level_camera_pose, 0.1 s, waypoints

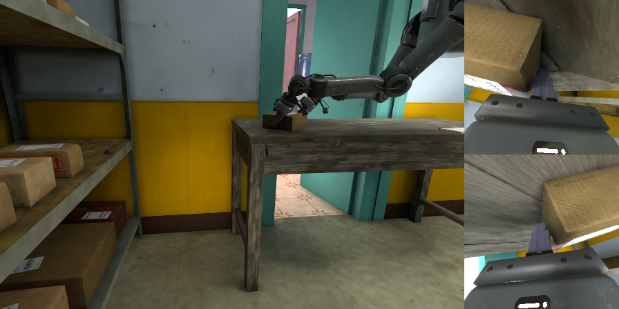R 331 165 1339, -63 76 16, -46 -19 -87, 0. L 199 172 1177, -33 84 44, -65 14 -75, 0. Base. Camera 827, 0 26 96, 100 -2 0
R583541585437576516454481413000 L550543544467584544435514425000 B500500500

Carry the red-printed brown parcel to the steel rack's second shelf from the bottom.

R582541583437576515455480413001 L551543546467584544435514425000
